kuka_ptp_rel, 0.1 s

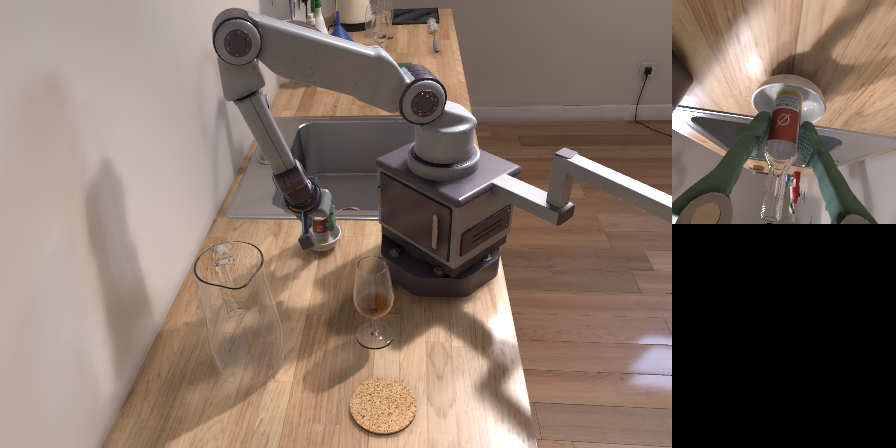R joints 27 60 138 90 -31 33, 140 -198 61, -46 -34 -82, 58 -81 1, 31. Camera 671 588 718, -48 -66 -58, -78 62 -6

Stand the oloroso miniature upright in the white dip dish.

GRIP(71.0)
